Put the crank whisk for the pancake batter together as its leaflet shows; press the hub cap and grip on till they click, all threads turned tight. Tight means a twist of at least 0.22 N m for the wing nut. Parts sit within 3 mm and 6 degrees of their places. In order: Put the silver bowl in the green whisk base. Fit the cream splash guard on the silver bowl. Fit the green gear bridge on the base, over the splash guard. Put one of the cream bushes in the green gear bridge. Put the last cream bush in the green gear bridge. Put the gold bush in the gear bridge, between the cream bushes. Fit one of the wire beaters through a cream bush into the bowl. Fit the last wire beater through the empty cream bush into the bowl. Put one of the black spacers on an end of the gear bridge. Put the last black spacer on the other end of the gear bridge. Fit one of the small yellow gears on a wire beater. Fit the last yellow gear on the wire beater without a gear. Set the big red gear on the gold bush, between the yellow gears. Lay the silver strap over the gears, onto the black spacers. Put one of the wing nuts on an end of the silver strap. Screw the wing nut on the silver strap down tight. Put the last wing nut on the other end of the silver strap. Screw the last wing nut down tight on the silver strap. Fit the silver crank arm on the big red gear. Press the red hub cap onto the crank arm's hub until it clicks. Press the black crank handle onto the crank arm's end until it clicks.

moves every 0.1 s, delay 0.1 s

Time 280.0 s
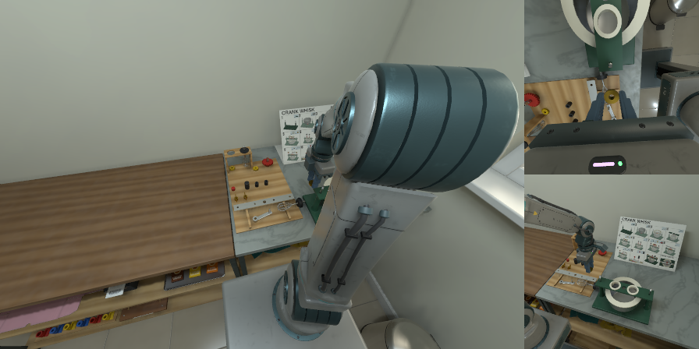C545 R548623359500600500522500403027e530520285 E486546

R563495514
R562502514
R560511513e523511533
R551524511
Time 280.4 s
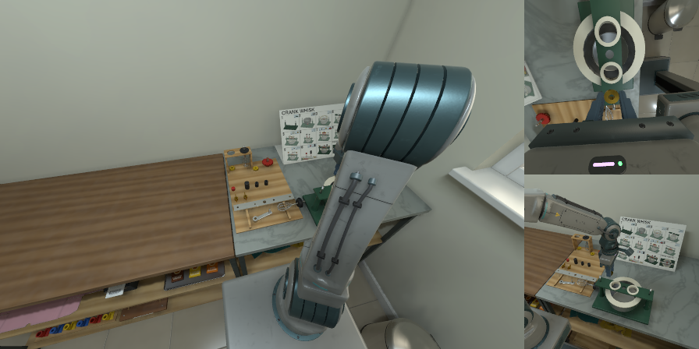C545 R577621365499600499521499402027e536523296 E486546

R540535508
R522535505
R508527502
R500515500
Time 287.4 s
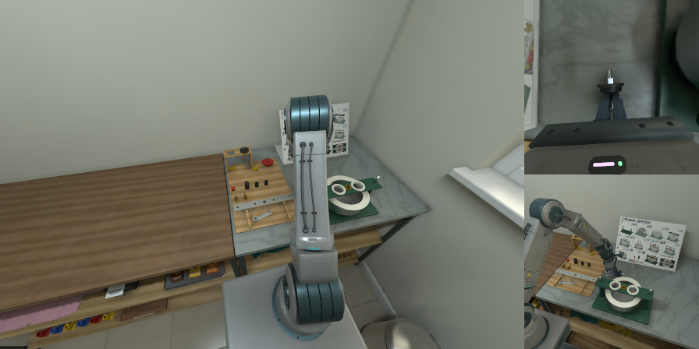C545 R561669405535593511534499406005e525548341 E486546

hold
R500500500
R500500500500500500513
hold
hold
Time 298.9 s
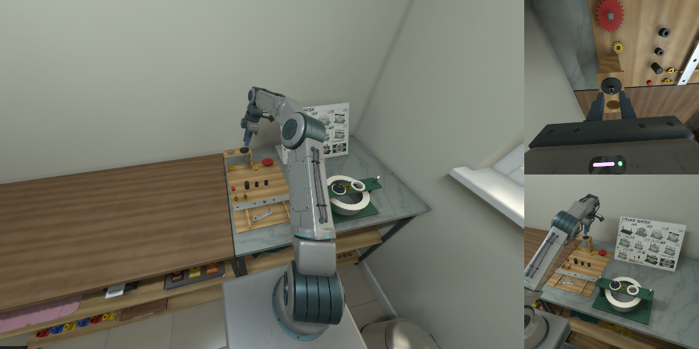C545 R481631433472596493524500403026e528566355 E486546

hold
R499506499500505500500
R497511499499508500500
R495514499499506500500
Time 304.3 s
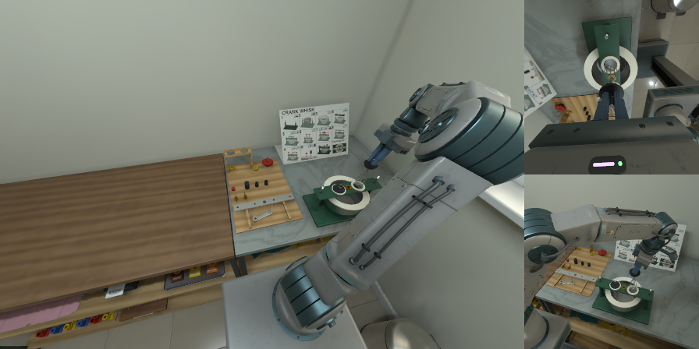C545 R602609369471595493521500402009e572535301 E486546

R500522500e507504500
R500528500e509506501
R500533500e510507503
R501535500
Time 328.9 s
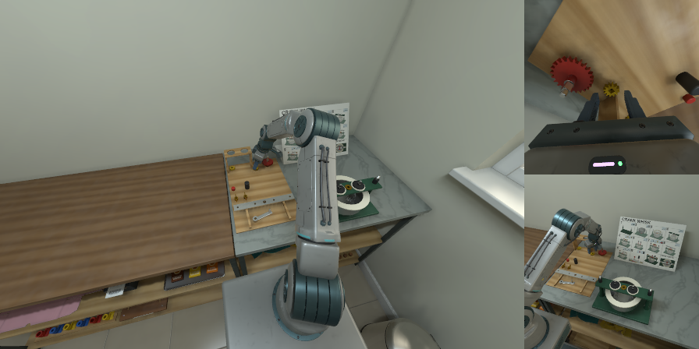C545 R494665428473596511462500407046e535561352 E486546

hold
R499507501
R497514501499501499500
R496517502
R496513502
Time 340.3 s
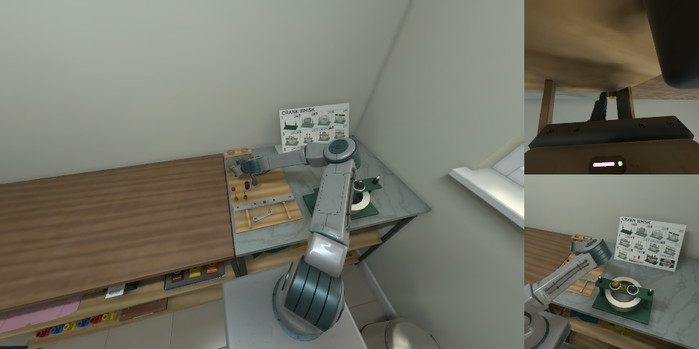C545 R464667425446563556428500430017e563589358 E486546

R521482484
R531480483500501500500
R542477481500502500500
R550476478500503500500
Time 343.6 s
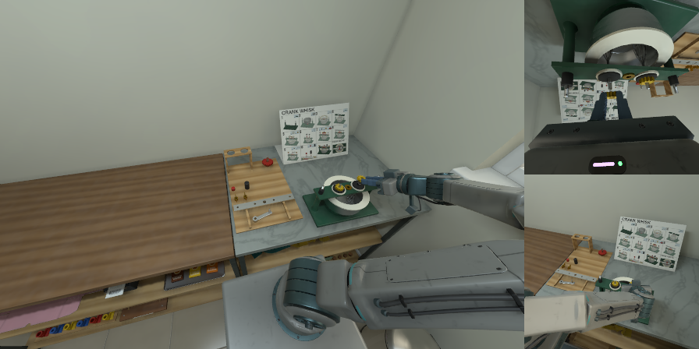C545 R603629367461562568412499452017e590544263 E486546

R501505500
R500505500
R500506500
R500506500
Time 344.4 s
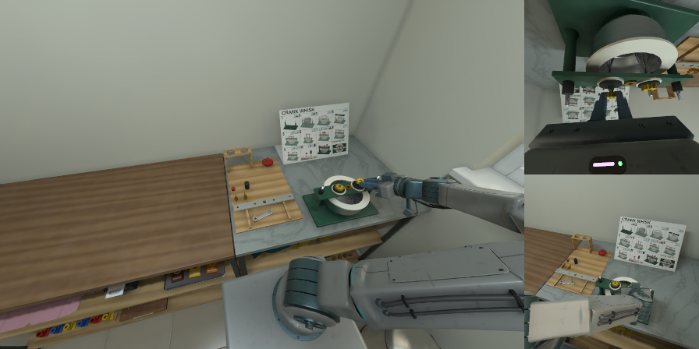C545 R603633367463562569412499453017e592545263 E486546

R500506500
R500506500
R500505500
R500505500
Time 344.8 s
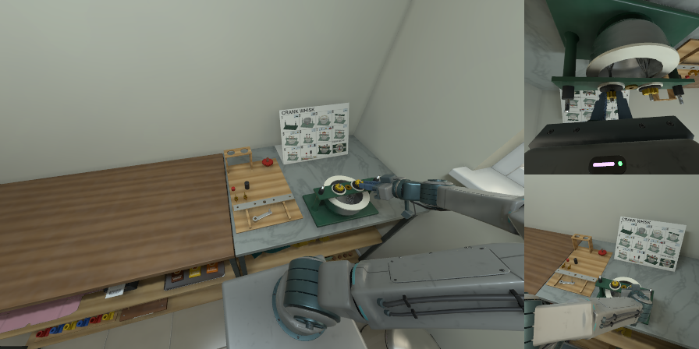C545 R603635367463562569412499453017e594547263 E486546

hold
hold
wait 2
R500500501
hold
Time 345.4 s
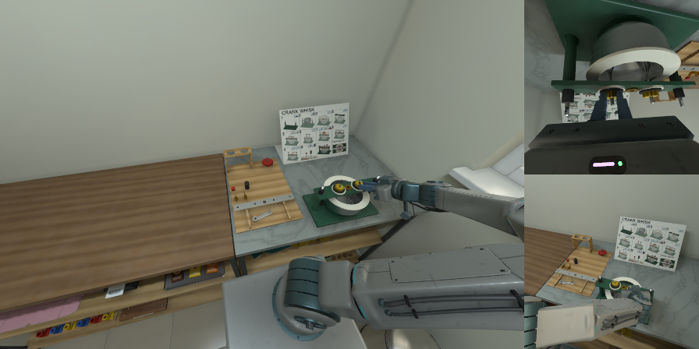C545 R603637367463562569412500453017e594548263 E486546

R500500501500500499511
hold
hold
hold
R500498499
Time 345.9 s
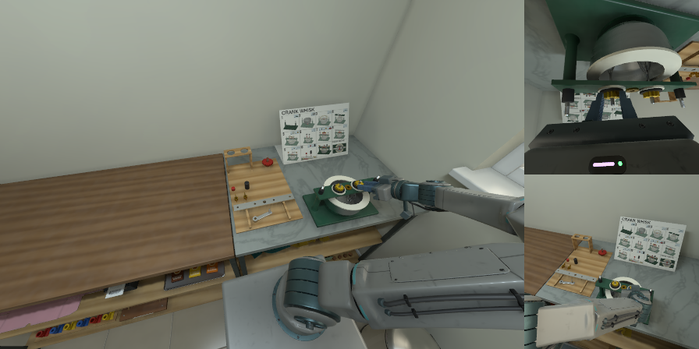C545 R603637367464563569412500453028e594547263 E486546

R502489495500499498500e493494495
R502478492499497495500e483484495
R488470500498493490500
R470470514496490486497
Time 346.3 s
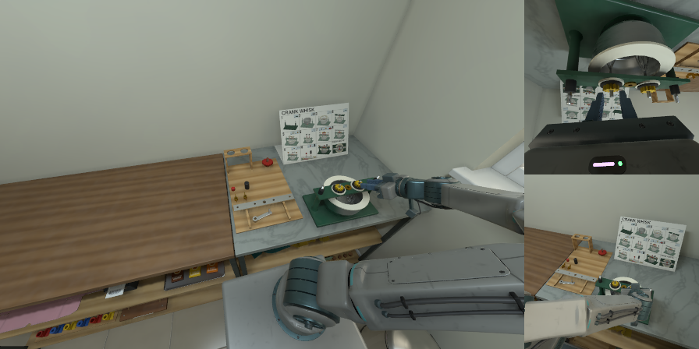C545 R604631365465565567413504451028e591545262 E486546

R457480528495488484500
R452491533495487484500
R451499535495487484500
R451503536495487485500
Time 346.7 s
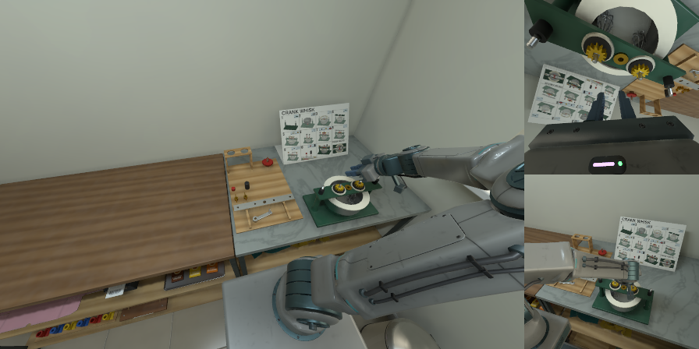C545 R587624377470577557426518436025e576533273 E486546

R451506537495486485500e480495540
R453508537494485486500
R453509536494485487500
R452510536494485487500
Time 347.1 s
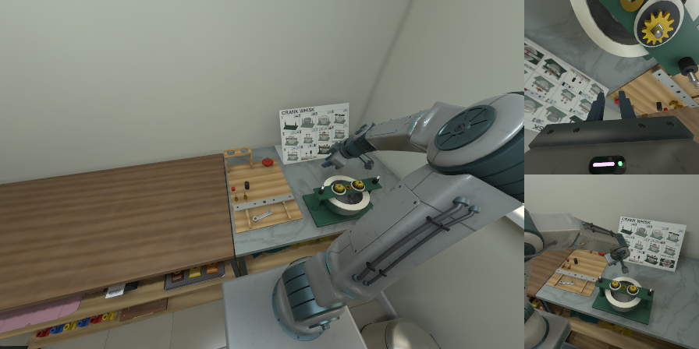C545 R567626392476587544446526420025e567530290 E486546

R452512536494485487500
R453513536493484488500
R452515536493484489500e485518550
R453515536492483489500e484523551
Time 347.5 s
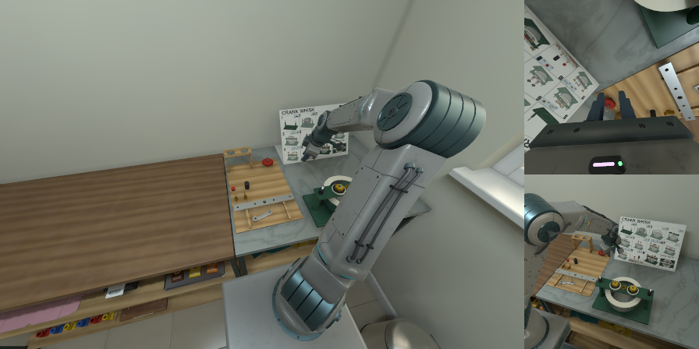C545 R550631406483593532466525409025e559533310 E486546

R453516536492483490500e481527553
R454517536492483490500e478531553
R454519535492483491500
R455520535491483492500
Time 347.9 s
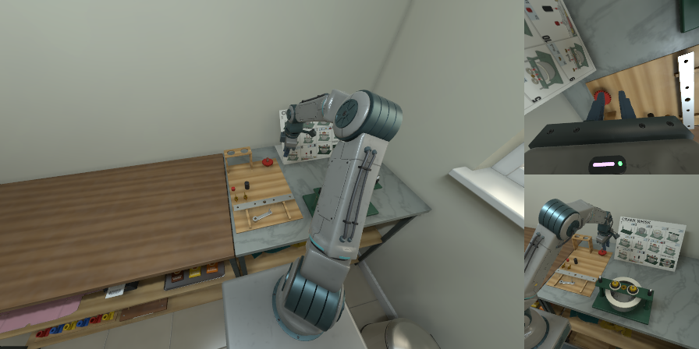C545 R529639423492598515496515401025e552544332 E486546

R457521533491484493500
R462522530492485494500
R475522520495489496500
R487520510497494498500
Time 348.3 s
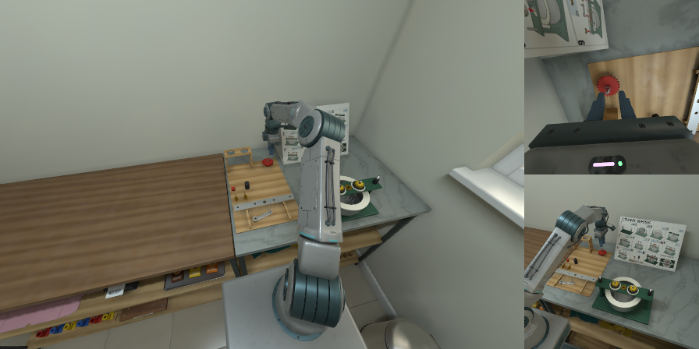C545 R512648436499600501520501402025e539563352 E486546

R496511503499497499500
hold
hold
hold
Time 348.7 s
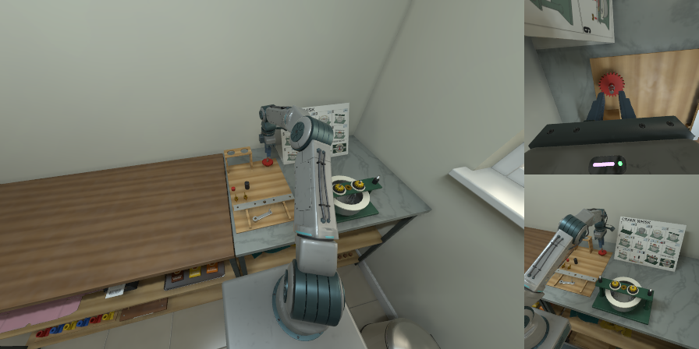C545 R510652437501600499524499403025e535570357 E486546

hold
hold
R501507500
R501514500
R500518500
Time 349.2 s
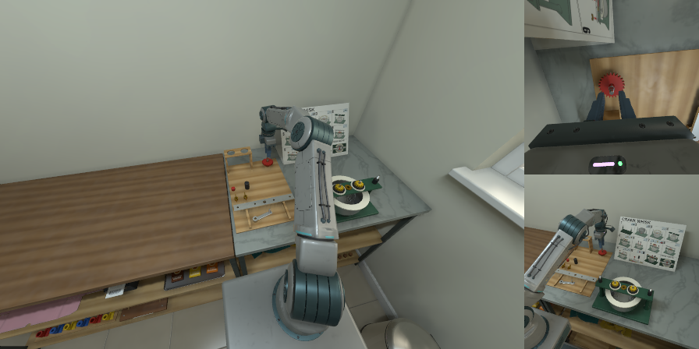C545 R510653437501600500524499403025e535570357 E486546

R499516500
R500513500e503507503
R500511500
R500507500500501500500
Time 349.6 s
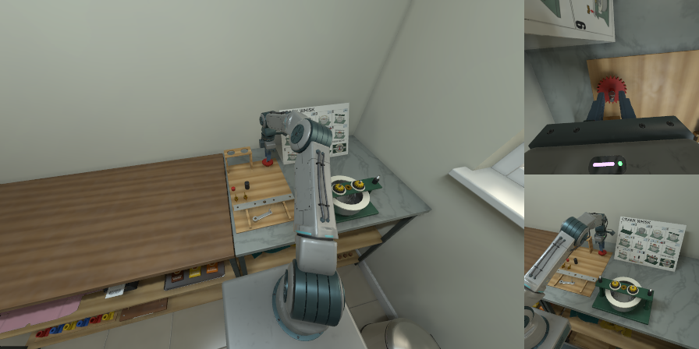C545 R510660437501600500524499403025e535572358 E486546

R500502500500501500475
R500500500
hold
hold
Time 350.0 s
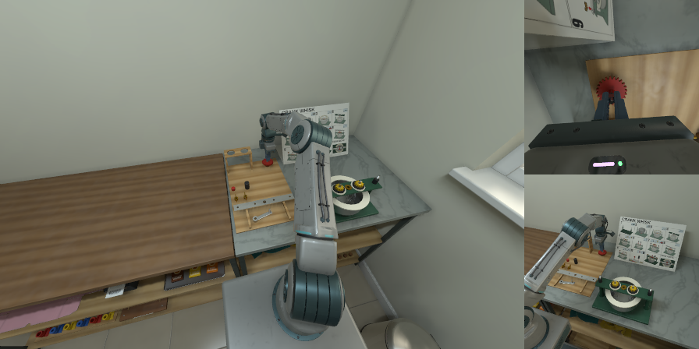C545 R510661437501600500523499403009e535574359 E486546

R501498500
R501488500
R500477500
R500470500
R500469500
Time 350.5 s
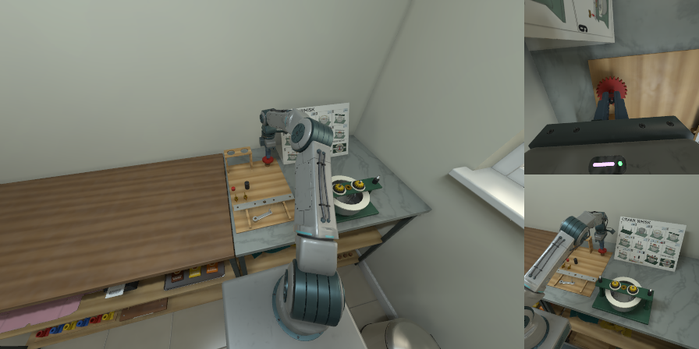C545 R510656438501600500523499403009e535571358 E486546

R500468500
R500468499
R502468498
R507468494e506486491
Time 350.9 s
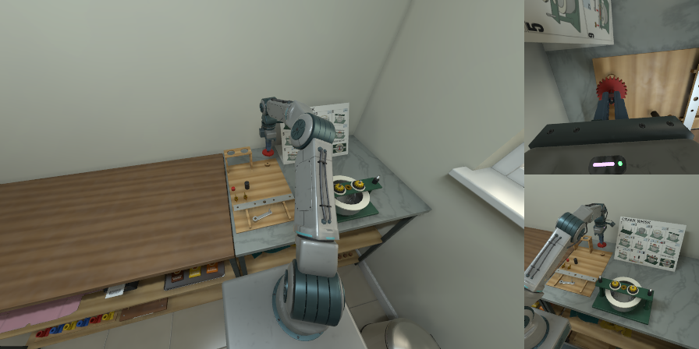C545 R510643437501600500523500403009e534567355 E486546

R521469483e518474481
R535471470e527464470
R544476462e530460463
R547482460e529464460
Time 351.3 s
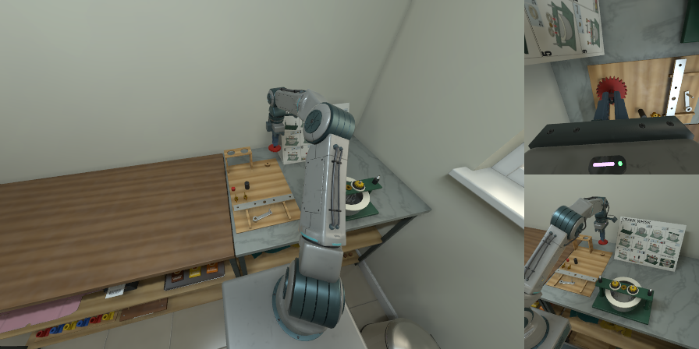C545 R518631431501600500523500403009e541556347 E486546

R548487460e526468459
R549489459
R549490459
R549492459500501500500
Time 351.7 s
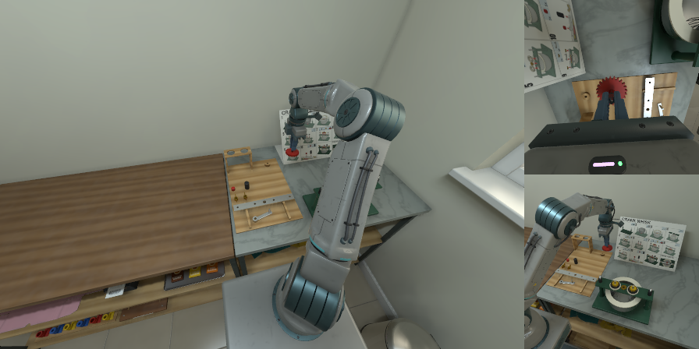C545 R540624412500600500523500403009e551542330 E486546

R549494459
R550495458e511483462
R550496458
R549497459
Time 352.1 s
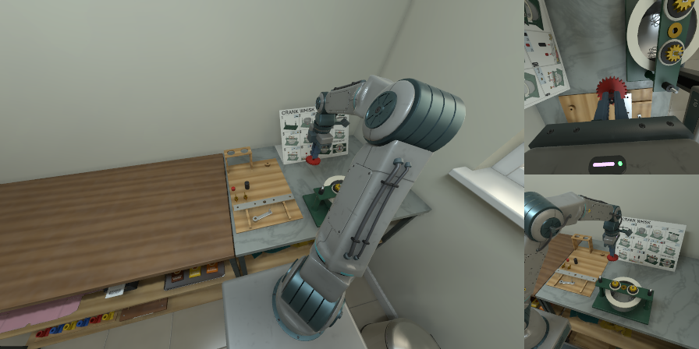C545 R558622396500600500522500402009e556533313 E486546

R549499459
R549501459499501500500
R547505460
R543508464e507497481
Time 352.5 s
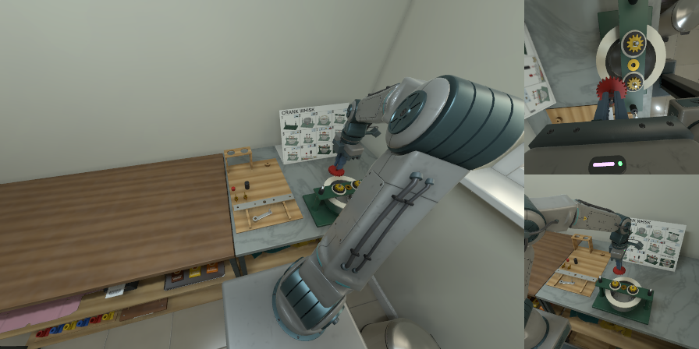C545 R578621379500600500521500402009e557528300 E486546

R530512475
R516515487
R505511495
R501504499
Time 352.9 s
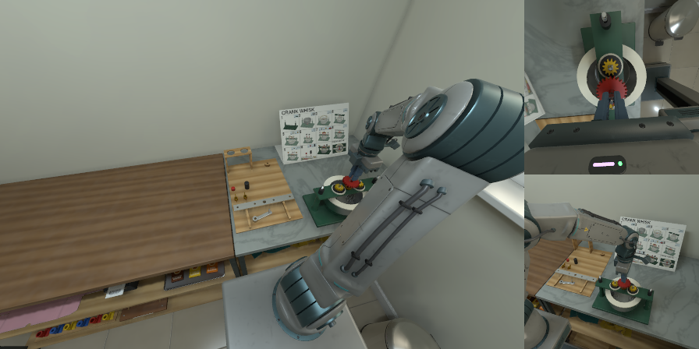C545 R591627367499600500521500402009e560528295 E486546

hold
hold
hold
R499502500
R499504500501500499500
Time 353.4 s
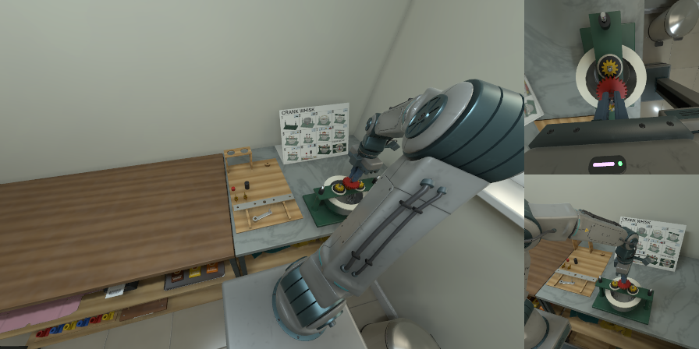C545 R591627367500600500521500402009e560528296 E486546

R499505500
R500505499
R500505499
R500506500
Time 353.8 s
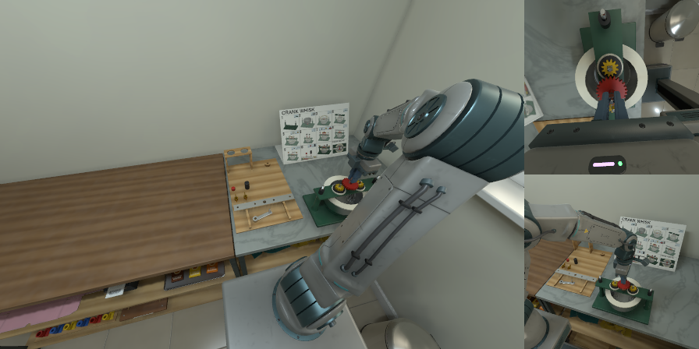C545 R591629367501600500521500402009e560528296 E486546

R500505501
R500505500
hold
hold
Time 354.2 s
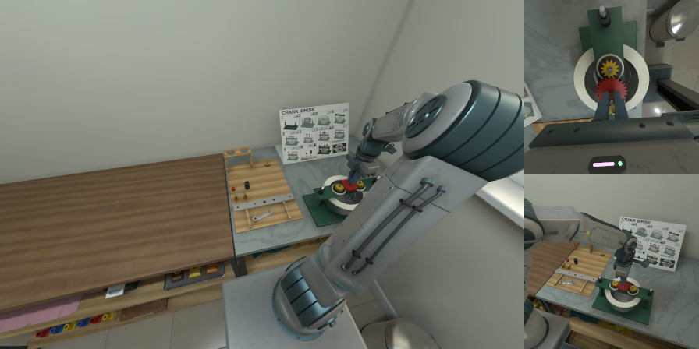C545 R591631367501600501521500402009e561529297 E486546

R500500500
hold
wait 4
R501500500500500500512
hold
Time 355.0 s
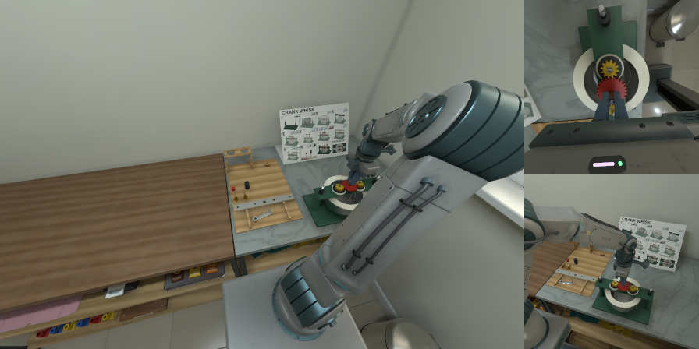C545 R591632367500600500521500402009e561529297 E486546

R500500500
hold
R500498500
R500489500
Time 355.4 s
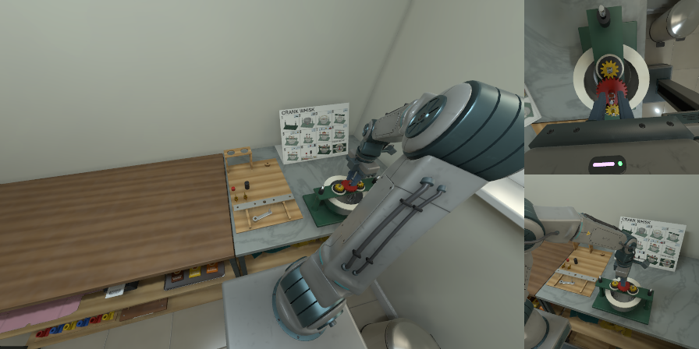C545 R591632367500600500521500402021e561529297 E486546

R498478500
R488473500
R476474500
R459483500
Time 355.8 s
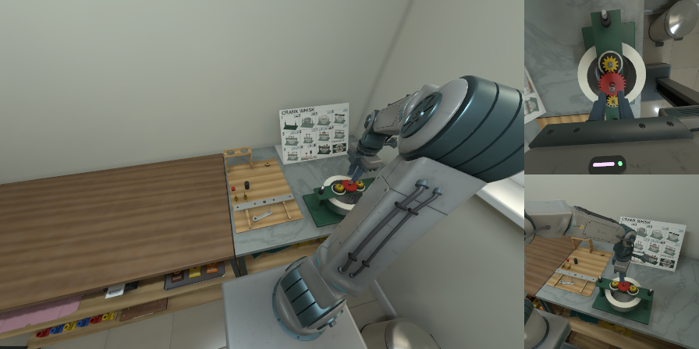C545 R589625367501600501521501402021e557527295 E486546

R446494499499500500524
R440503499
R439508500e482495496
R440512500
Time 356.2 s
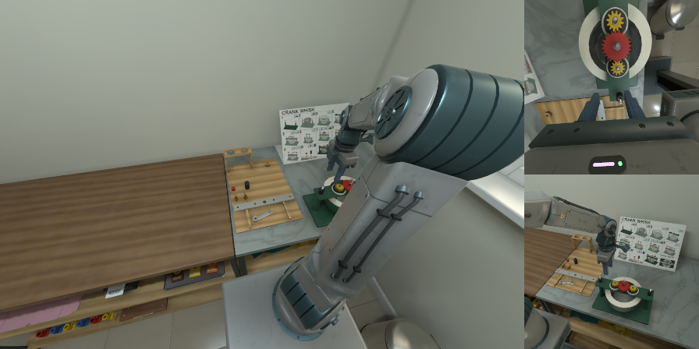C545 R566621367501600500521500402045e546523292 E486546

R441515499500499501500
R440517499
R441518499
R443520500
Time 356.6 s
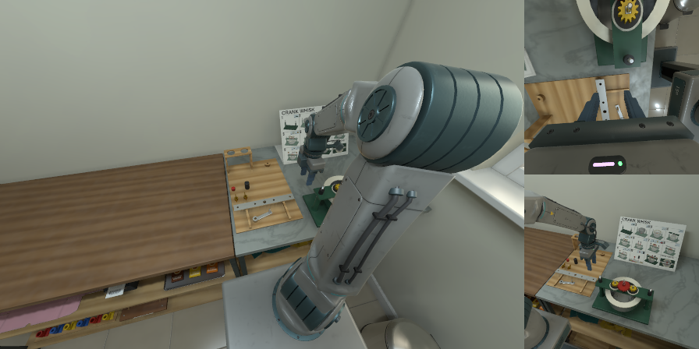C545 R542628368501600500522500402045e541522292 E486546

R444523500
R444525500
R445527500e501510531
R447531499500499501500
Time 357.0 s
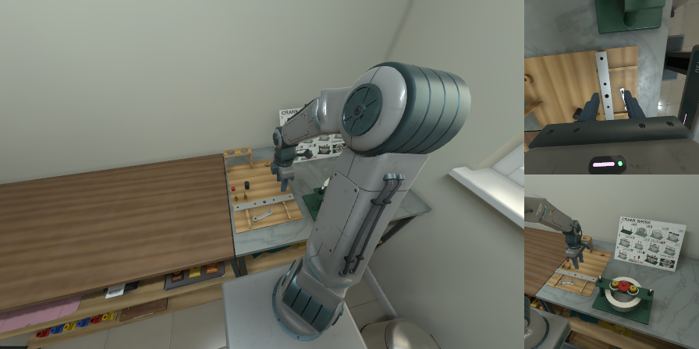C545 R518638368501600500522500402045e539524300 E486546

R451535499
R458539499
R467541500
R481535500
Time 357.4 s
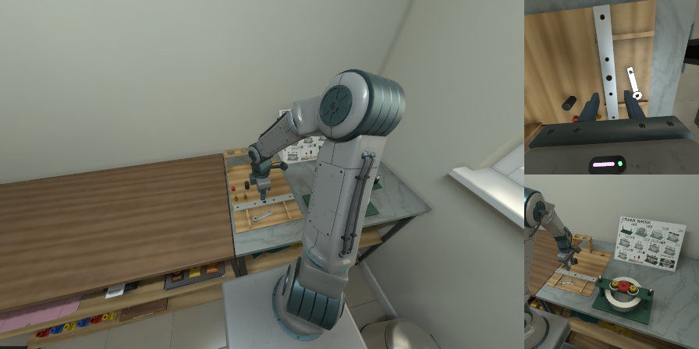C545 R499653368500600499523499403045e537530316 E486546

R493526500
R499513499e501507511
Re503503505
hold
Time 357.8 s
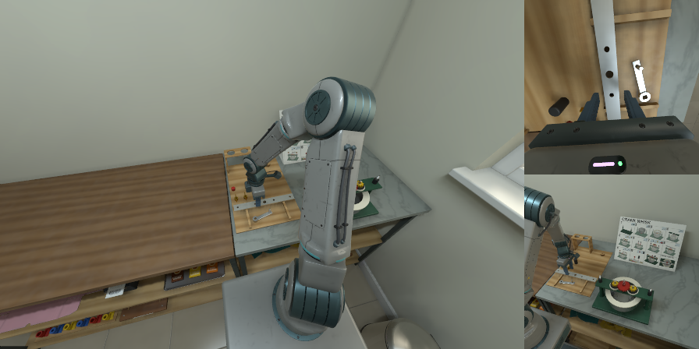C545 R496662368500600499523499403045e534536326 E486546

R500500500
R500501500
R500507501
R500514501
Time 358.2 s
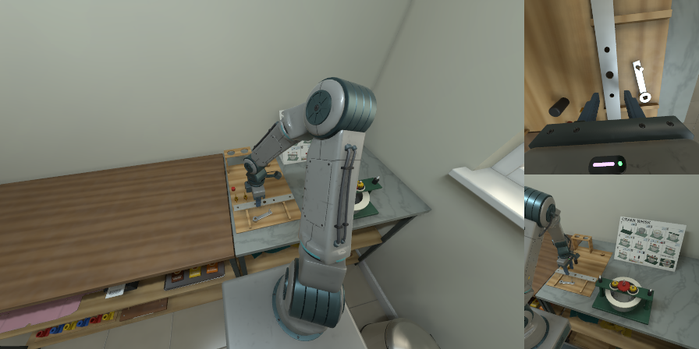C545 R496663368500600500523500403045e534536327 E486546

R500516500
R501513500
R500507500
R500502500500499500500
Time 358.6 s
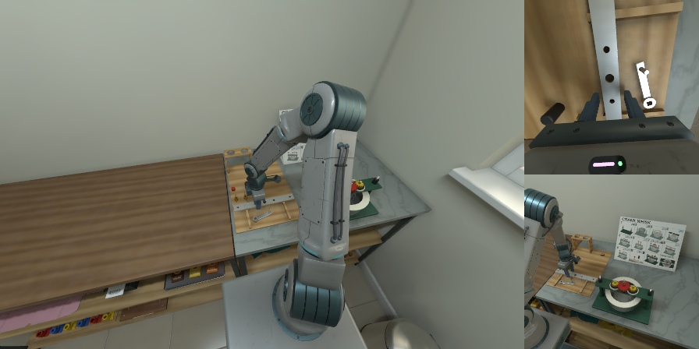C545 R496669368500600499522499403045e532539330 E486546

R500500500
hold
hold
R500500500500500500478
hold
